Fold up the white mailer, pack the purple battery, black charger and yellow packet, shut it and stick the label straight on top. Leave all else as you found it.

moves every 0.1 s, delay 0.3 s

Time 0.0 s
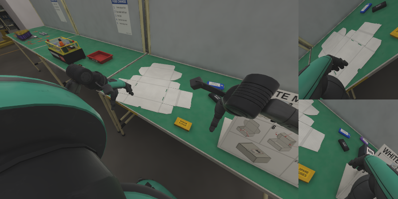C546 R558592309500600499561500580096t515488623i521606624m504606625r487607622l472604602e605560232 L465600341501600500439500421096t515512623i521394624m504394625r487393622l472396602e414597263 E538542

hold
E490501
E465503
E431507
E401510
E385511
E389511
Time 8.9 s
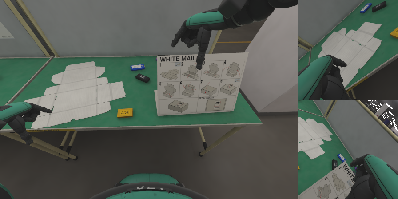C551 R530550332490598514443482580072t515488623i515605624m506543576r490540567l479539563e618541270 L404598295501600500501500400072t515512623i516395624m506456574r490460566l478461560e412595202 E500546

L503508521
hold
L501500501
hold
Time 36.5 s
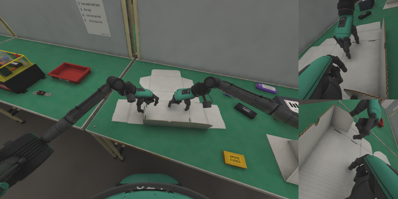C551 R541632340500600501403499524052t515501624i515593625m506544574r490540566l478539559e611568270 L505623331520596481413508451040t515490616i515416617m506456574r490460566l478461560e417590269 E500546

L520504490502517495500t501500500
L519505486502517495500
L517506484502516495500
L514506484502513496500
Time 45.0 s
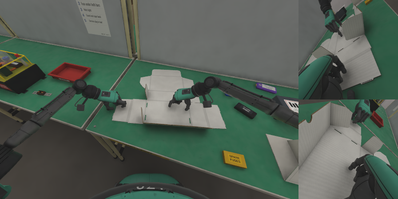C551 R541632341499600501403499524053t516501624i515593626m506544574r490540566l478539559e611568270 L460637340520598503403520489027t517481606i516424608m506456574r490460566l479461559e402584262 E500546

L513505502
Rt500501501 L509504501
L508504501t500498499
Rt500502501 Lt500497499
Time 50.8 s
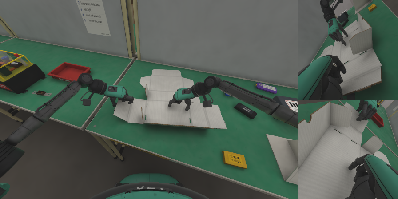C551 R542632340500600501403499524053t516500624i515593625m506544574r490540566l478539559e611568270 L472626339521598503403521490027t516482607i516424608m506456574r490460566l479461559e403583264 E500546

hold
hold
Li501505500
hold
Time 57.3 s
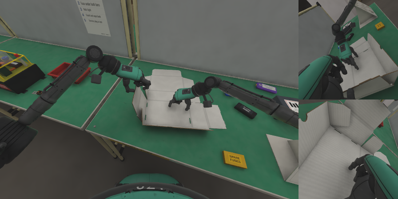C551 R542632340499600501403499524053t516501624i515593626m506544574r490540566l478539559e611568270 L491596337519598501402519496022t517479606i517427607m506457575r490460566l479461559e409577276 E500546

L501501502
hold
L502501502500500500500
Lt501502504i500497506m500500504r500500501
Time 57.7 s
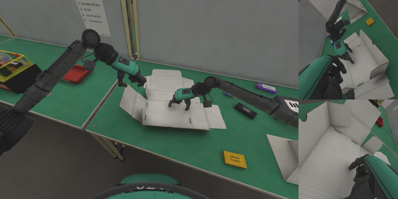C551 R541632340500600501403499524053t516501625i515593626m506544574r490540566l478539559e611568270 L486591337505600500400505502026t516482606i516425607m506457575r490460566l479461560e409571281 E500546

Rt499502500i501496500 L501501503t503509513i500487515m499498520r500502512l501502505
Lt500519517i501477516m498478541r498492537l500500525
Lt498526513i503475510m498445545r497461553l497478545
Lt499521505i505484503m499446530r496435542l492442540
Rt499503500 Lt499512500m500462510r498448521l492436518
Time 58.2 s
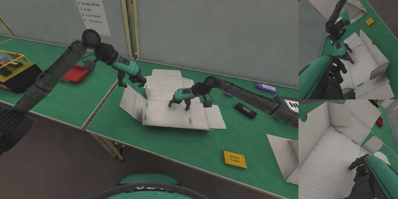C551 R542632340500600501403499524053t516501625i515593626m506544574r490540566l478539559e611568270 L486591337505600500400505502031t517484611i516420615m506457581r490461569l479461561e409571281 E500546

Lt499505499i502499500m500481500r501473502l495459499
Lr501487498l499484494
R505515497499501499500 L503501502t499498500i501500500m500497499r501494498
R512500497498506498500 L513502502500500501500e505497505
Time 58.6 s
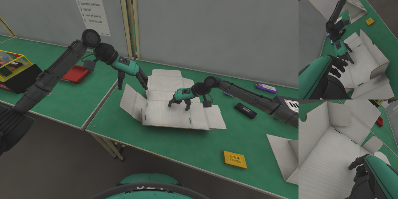C551 R541632340500600501403500524053t516500624i515593625m506544574r490540566l478539559e611568270 L486591337505600500400505502096t516510624i520395624m504403626r486406624l473413609e409571280 E500546

R520485497498512497500t499505500i500493501 L525502501500501502500i500502501m500502500r500501499l501501500
R527481497499516498500t500502500i500492501 L531501500500501502500t500498501i500503501m500503500r500503500l500502501
R529487493500518498500t500499500i499500500 L531501498500501502500t500495501i500504500m500504500r500502500l500501501
R530496490499519497500i500503500 L529502498i500503500m500505500r500504500
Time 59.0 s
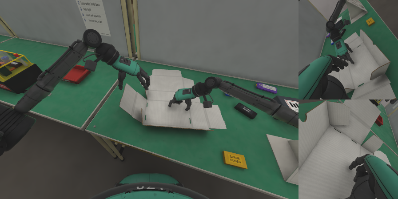C551 R543632339501600500404501527051t515503624i515594625m506544574r490540566l478539559e613567268 L488591336505600500400505502096t515510623i521396625m504396625r488396622l472397603e410571281 E500546

R531498490498519497500t500499499i500502498 L527503498500500501500t500494500m500506500r500505500l500501501
R532500490498519498500t498501499 L525507499500500501500i500498499r500505500l500504502
R532500490498519498500t499501499 L523511500500501501500t500496500i500499498m500505500r500505500l500504502
R529500487499519498500t500501500 L519516499t500499500i500498499m500501500l500504502
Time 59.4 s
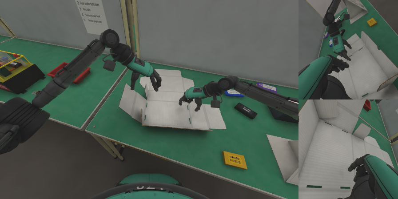C551 R555627337504600498414505551048t515503624i515589626m506544574r490540566l478539559e620560260 L500592336502600500400502503089t515505625i521403627m504400625r488399622l472399604e417571286 E500546

R526500485500519499500 L515519499501500501500t500489501m500503500r500503500l501503501
R519501480501519500500 L512523499t500498500i500498499r500502500l500501500
R513501477502519501500t501501498i500498496 L510525499t500496500i500504499m500505500r500505500l500503501
R507502474503519502500t501505498i500497500 L507526499t500499499i500509499m500505500r500505500l500505502
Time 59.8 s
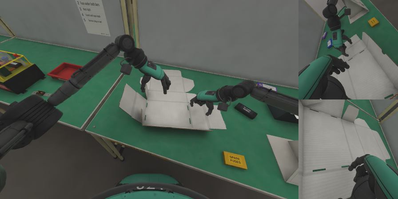C551 R568627332506600494432509573047t514504623i515589624m506544574r490540566l478539559e626554250 L510596335500600499400500504082t515501624i521404626m504405625r488405621l472403606e424572288 E500546

R504503472503519502500t501514500i501486499m500500498r500501498l501500499 L505526499t500491500i500503501m500503500r500503500l500503502
R503503470504519502500t500501498i500500499m501500500r500501500l501500500 L504525499t501475498i500509501m500507500r500503500l500504501
R502503470504518502500t500506501i500493498m500500499r500500499 L503525499t500497500i500504500m500504500r500505500l500507501
R499503473505518501500t501513499i501487497m500500497r500500498l500500498 L501524500t500501500i500507499m500505500l500505501
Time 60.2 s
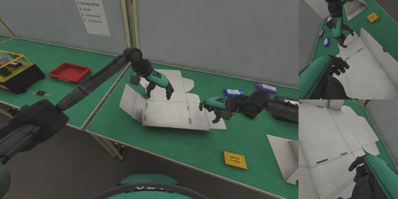C551 R574627323503600495455505589044t515506622i515587622m506544574r490540566l478539559e630545240 L514606335499600500400499504073t515496625i521407625m504410625r488410621l472407608e427575287 E500546

R494503479507518501500t500496498i500504499m500500501r500500501l500500501 L500524500t500506500i500507499m500505500r500505500l500501499
R481504491510516501500t498492497 L500523501i500503500m500505500r500505500l500497498
R471504502512513501500i499513500r500500502 L500524500t500496500i500505500m500505500r500505500l499499498
R478502505509508501500 L500524500i500502500m500501500r500505500l499503498
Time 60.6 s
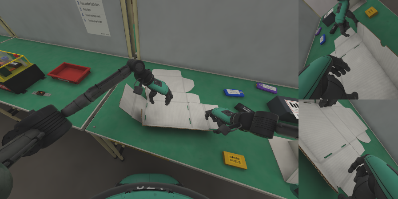C551 R575628310500600501480499598031t515515623i516578621m506544573r490540565l479539559e631537233 L516617335500600500400500504056t515486624i521414626m504415625r488414621l473417611e429579285 E500546

R492500504 L500523500t500487499i500508499m500503500r500501500l499501498
R501495510500495502500t501499500 L500519500t500501500i500501500m499500500
R503490518498489504500t501500500 L500516499m499500500
R501489520497485505500 L497517500m500499500
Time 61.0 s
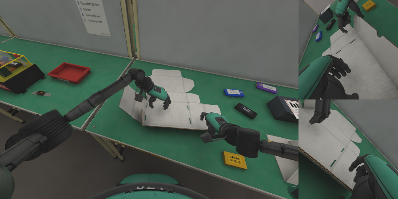C551 R566629309500599515498485599042t514508620i515586620m507544574r490540566l479539560e630545236 L516627335500600500400500504049t515485624i521420626m504421625r488420621l473418610e430582283 E500546

R497491517497484505500 L493521500i500496500
R494493515496483506500 L492523500t500503501i500495501
R492495515495483506500t501500499 Lt500504501i500495501
R490496515495484505500 Lt500506501
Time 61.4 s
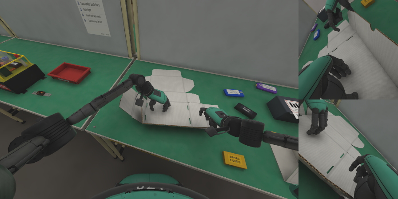C551 R566627315493599513486487598043t515507620i515586620m507544574r490540566l479539560e631543236 L516632336501600501400501504045t515483624i521424625m504422625r488420621l472418609e431584282 E500546

R489497514494484505500 Li500495501
R488497513494483504500 Lt499507501m500500501
R486498512494482504500 Lt499508501i500494501
R484498510495482504500t501502500 Lt499509501
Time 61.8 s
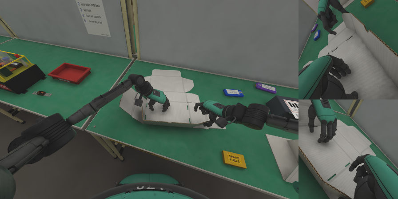C551 R563624321484599504464490593044t515506619i515586620m507544574r490540566l479539560e630544239 L516632336502600501400501504045t515482624i521423625m504420625r488420621l472418609e431584283 E500546

R483498508496482504500e494511519 Li500493501
R483499507498482503500e493510519 Lt499510501
R482500506498482503500 Lt499511501i499492501
R482501504499482503500
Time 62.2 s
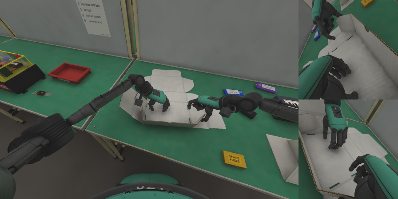C551 R557623324479597492442494582044t514506619i515586620m507544574r490540566l479539560e628549246 L516632336502600501400502504046t516482624i521423625m504420625r488420621l472418609e431584283 E500546

R481502503500482503500 Lt498512501i499491501
R481502501501483504500 Lt498513501
R480502499502483505500 Lt498514501i500490501m501500501
R480503497503483505500 Lt498515501
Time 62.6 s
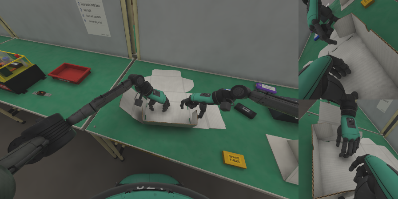C551 R550622325478596484423493564043t515507619i515586620m507544574r490540566l479539560e625555254 L516632336502600501400502504046t515482624i521423625m504421625r488420621l472418609e431584283 E500546

R480505494503483505500 Li500489501
R481507491503483504500 Lt498516501
R482508488503484504500 Lt498517501i499488501
R485508488502487503500t500500501 Lt498518501
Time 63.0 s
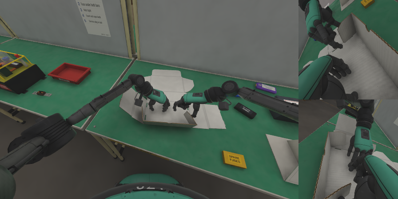C551 R541623324476595481410486542043t515507619i515586620m507544574r490540566l479539560e621560259 L516632336502600501400502504045t515482624i521423625m504421625r488420621l472418609e431584283 E500546

R489507491501492503500 Li499488501
R494505496500496502500 Lt497519500i499488500
R500503502500499500500t501502497i500498496 Lt497520500m500499501
R512505516503502497500t501504500i500496500e502496502 Lt497521499i500488500
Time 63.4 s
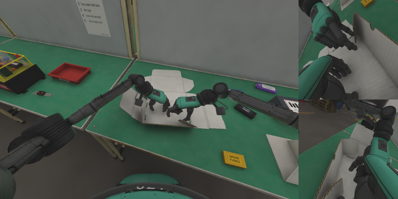C551 R534625318475595480404479519043t515507619i515586620m507544574r490540566l479539560e617565262 L516632336501600501400501504046t516482625i521422626m504421626r488420621l472418609e431584283 E500546

R525509529506504495500t501512499i501488499m500500497r500500498l500500498e502494503 Le498503497
R532510534508506494500t501520497i502481497r500500497l500500497 Lt498512500m500499500
R534508533509506494500t501519495i502482495m500500497l501500497 Lt500493499i501504500m500502499
R536507530508506495500t502522493i502481493m500500497r500500497l501500497 Lt502474495i500513499m499506498
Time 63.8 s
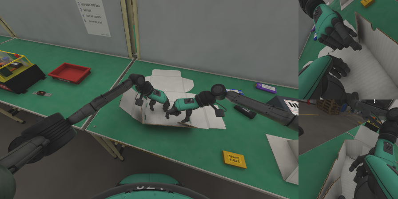C551 R534626319476595482404479516040t515509618i515584618m507544574r490540566l479539560e617565262 L516632336501600501400501504050t515483625i520415626m505422626r488420621l472418609e431584283 E500546

R536506530507506496500t502515495i502487495m500500497r500500497 Lt504459488i500522497m500511497
R535504533506504498500t500489494i499509493m500500504r500500502l500500502 Lt504459487i500525497
R534503536504502501500t500492495i500505497m500499504r500501503l500500504 Lt502477492m500503499
R533501537503501503500t500500495i500500497m500500504 Lt497532508i501505501m499490503
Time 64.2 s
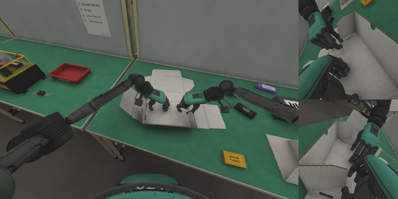C551 R549630332482598496404484522008t516531615i517563614m507544571r490540563l479539557e618564262 L516632337501600501400501504052t515485624i521412625m504424625r488420621l472418609e430583283 E500546

R530503537503500503500t500502496i500498499r500500502l500500502 Li501504502
R527507539t500495498i499505499 Li501505502
R523512538t499486500i498513499 Lt499523503m500493501
R513517525500500500500t498488500i498513500 Lt499524503i500508501
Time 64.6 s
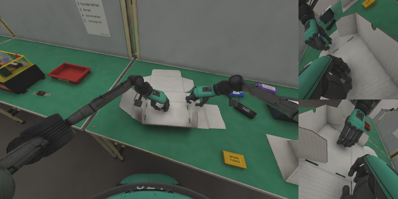C551 R563631346481598503405481525009t517529609i518564609m507543574r490541565l479539559e615565265 L516633336505600501400505504016t517454617i521418624m504429623r488420621l472418609e430584282 E500546

R504518510t499492500i499508500 Lt499526503i500509501m500495501
R500512502 Lt498526502i500509500
Lt498526501i500509499m500501500
Lt499526500i500510499
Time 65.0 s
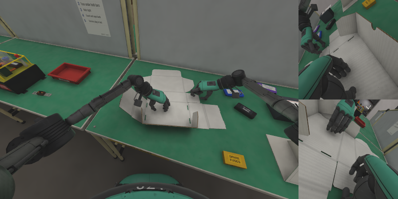C551 R573635360479598505405479524022t516521607i517573608m507543574r490540566l479539560e603569277 L516633336504600501400504503039t516473622i521417626m504421625r488420621l472418609e430584282 E500546

Rt501497501 Lt499524500i501510499m500502500
Rt501496501 Lt499521500m500502500
R496504502 L490521500i501510499
R493503503t501495501 L490520500
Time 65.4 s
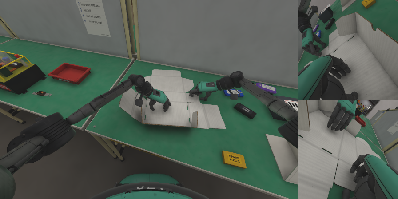C551 R573636361480598506405479524025t515520606i516576608m507543574r490540566l479539560e602570278 L517632337503600501400503503050t515484623i521418626m504419625r488420621l472418609e430584283 E500546

R492503503e501498501 L490519500t500510500m500502500
R492503503t501498500 Lt500505500i501511500
R493503502 Lt500497500
R494502501t500501500 Lt500494500m500503500
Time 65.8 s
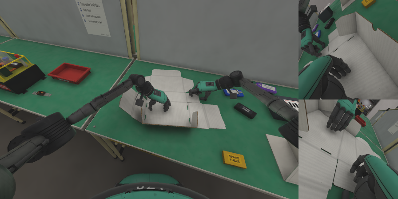C551 R572636361480598506405479524028t516517607i516576608m507543574r490540566l479539560e602569278 L517632336502600501400502504062t515497624i521419625m504420625r488420621l472418609e430583283 E500546

Rt500501499 L491519499t500492500i500512499
R497502501t500502499 Lt500490500
Rt500503499 Lt500488500i499514498
Rt500503499 Lt500485500i499515498
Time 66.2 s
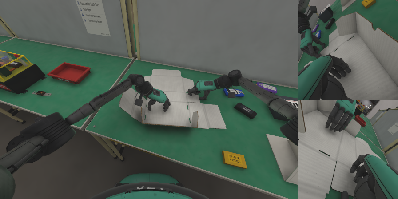C551 R570635361480598505405480524030t516515607i516576608m507543574r490540566l479539560e603568278 L516632336503600501400503503065t515500624i522418626m504421625r488420621l472418609e430584282 E500546

Lt501483500i499516498
R495499502t500503499 Lt501481500i500514499
R492495502t500504498 Lt501480500
R487485503 Lt501481499i500505500
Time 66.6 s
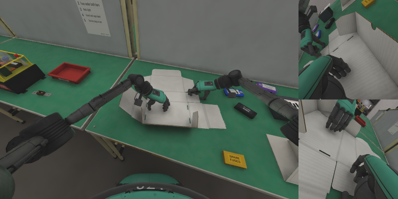C551 R570636361480598505405479524029t516516607i516576608m507543574r490540566l479539560e603568278 L516632336502600501400502503063t514498624i521419625m504421625r488420621l472418609e430584282 E500546

R481476503 Lt501481499i500503500
R473472504t501505497 Lt501482499i500501501m500502501
R467475504 Li500499501
R460485504499500500500t501506498 Lt502486499i500497501
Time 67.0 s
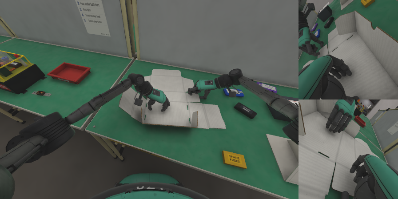C551 R569633361480598505405480524029t516515608i516576608m507543574r490540566l479539560e604567277 L515632336501600501400501504051t514490624i521429624m504420625r488420621l472418609e429583283 E500546

R457498505499500499500t500504498 Lt502489499i500496501m501502501
R459510505498500498500 Lt502493499i500495501m501503501
R464518505498500497500t499498501e487503511 Lt502496500i500495501
R470522504498500497500t499495502 Lt502498500i500494501m501506501
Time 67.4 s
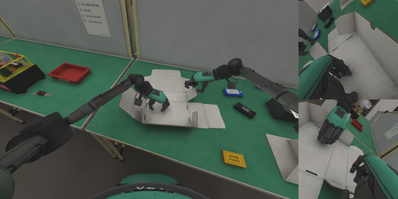C551 R560620362481598506405480524025t517520605i516576608m507543574r490540566l479539560e607564278 L515632337501600502400501503042t514480624i521428625m504419625r488420621l472418609e430583283 E500546

R473517504499500497500t499496502 Lt502499501i500493501
R476522503499500496500 Lt502501501i500492501m500507501
R480524504499500497500t500497501 Lt502502500i500491500m500507500
R487519503499500498500 Lt502503500i500491500
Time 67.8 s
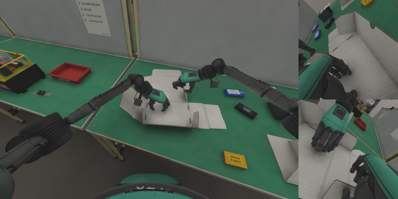C551 R545624363486599504404485525024t516521605i516576608m507543574r490540566l479539560e602565281 L516632336502600502400502504041t515478624i521426625m504418626r488420621l472418609e430583282 E500546

R496509502t501502500i501497500 Lt502504500i500491500
R509494502500499501500t500503500i500497499 Lt501504501m500506500
R519483503500498502500t501510498i502491497m500500497r500500498l500500498 Lt501505501i500492501
R523483504499497501500t501516496i502485494r500500497l500500497 Lt501506501i500492501
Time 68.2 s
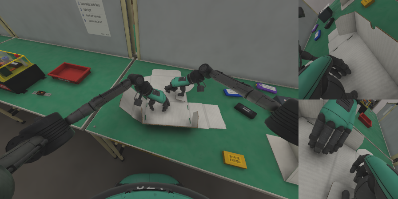C551 R537632363490599502404490524027t516517607i516576608m507543574r490540566l479539560e595568284 L516632336502600502400502504044t515480624i521423625m505420625r488420621l472418609e430583282 E500546

R521489504498496500500t502518494i503484493m500500497l501500497 Lt501507501i500492501m500506500
R520494504497495498500t501512497i501490497m500500497r500500497l501501497 L495519498498500502500t501508501
R519497504497495497500i500496501m500500497r500500497 Lt501509501m499503500
R518500504496495497500t501504500i500497502m500500497l500500498 Lt501510501i501492500m499501500
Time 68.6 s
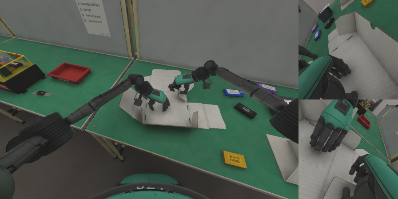C551 R543627364489599502403488522014t517526605i518567605m507544572r490540564l479539558e598566284 L516632337502600502400502504044t515481624i521422625m504421625r488420621l472418609e430583283 E500546

R519504504495494496500i501495501m500500497r499500497l500500498 Lt502512501i501492500m499499500
R518505504495493495500t501506499i501492497r499501498l500500498 Lt502513501m500498500
R516507504495494494500t501507498i502490496m500501498 Lt502515502i501492501m500497501
R511508503t500508498i501490496m500501499r500501498l500501498 Lt502516502m500496501
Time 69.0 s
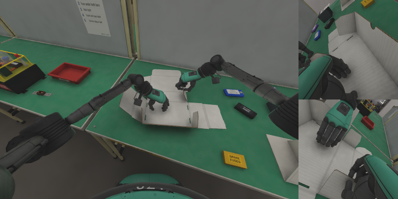C551 R552625365492600498402492515000t518538602i519558604m507544568r491540561l479540555e596564286 L516632336502600501400502504042t515480623i520421625m504425625r488420621l472418609e430583283 E500546

R506508502498499497500t500508497i502489495r500501499 Lt502517502m500496501
Rt500510496i501488495r500501499 Lt502518501m500496500
R502509502t500511495i503487493 Lt503519500i501493500m500496500
Rt500512495i503486493 Lt503520500
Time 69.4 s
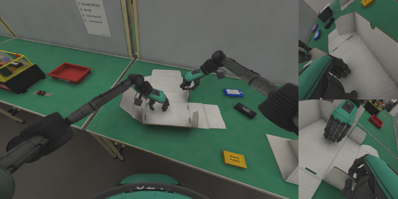C551 R558624365498600492400499508000t519540602i520556604m507544564r490541559l479540553e590561291 L516632337502600501400502504042t515479624i521420625m504424625r488420621l472418609e431583283 E500546

Rt500513494i502486492r500501500
Lt502516500i502493500
R502508501500500500500t500514493i503485491 Li502494501
R502503496506500499500e525501485 Lt501510500
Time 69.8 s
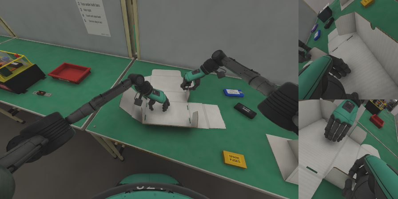C551 R558624365499600492400500507000t519540603i519555605m507545564r490542558l478541552e590561292 L516632337501600501400501504050t515485624i521420625m504420625r488420621l472418609e431583283 E500546

R502498489512500498500t501515492i503484490r500500499e544500471 Lt500507500i501495501
R500495481515500499500t501517490i503483488m500500499e548499463 L496519498t499503500
R499494476517500499500t502518490i504482487 Lt498501500
R498497474517500499500 Lt498499500
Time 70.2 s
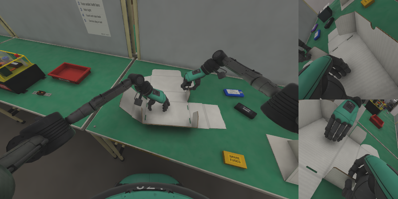C551 R558624365500600496400500507000t519540604i519555605m507545564r490542558l478541552e594561289 L516632336502600501400502504060t517494625i521419625m504420625r488420621l472418609e431583283 E500546

R497500473516500499500t503519488i504480485r500501499l500501499 Lt498497500i500496500
R497504473516499499500 Lt498495500m501500501
R497508473516499499500 Lt497494500
R497511474517499498500 Lt497492500i500498501m501502501
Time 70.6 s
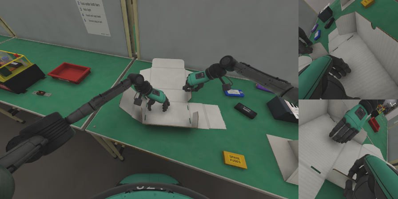C551 R558620358502598521400500508000t517540605i519555606m507545563r490542557l478541552e612559273 L516632336502600501400502504061t517495625i522419626m504420625r488420621l472418609e430583283 E500546

R498515475516500498500 L497515498t497490500
R498519477516500499500 L496497495499501502500t497489500
R498520480515499499500 L495475493499502502500t497489499i500499500m501503500
R498516486509499499500t505521485i503481488m500500499 L495453494500503501500t500496500i500502500
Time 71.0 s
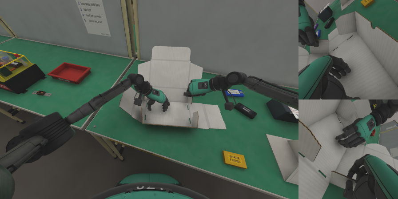C551 R558619348504589545400500508000t516540605i519555606m507545563r490543556l478542551e622556259 L515632337502600501400502504061t517494625i522418625m504419625r488420621l472418609e430583283 E500546

R499511494503499500500 L493445495t501505500i500499499m500496499r500496500l501498500
L489447497499500501500t502507500
L484449500499498500500t501504500i500500499m499497500r500498500l500498500
L475455500499497500500t500505500i500497500m499496500r500496500l500497501
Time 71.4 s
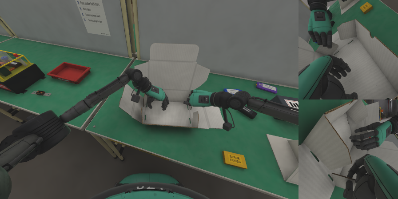C551 R557623340505578562400500508000t516540605i520554605m507545563r490543556l478542551e626553249 L513622333501600501400501506049t513483624i521417626m505421626r488420621l472418609e426581283 E500546

L466464499499496500500t500503500i500499500r500498500l500496500
L456476499500495500500t500506500i500495500m500495500r500495500l501498500
L449488499500494501500t500502500i500499500m500498500r500498500l500498500e462491481
L446495499499494501500t500505500i500495500m500496500r500495500l500498500e461491477
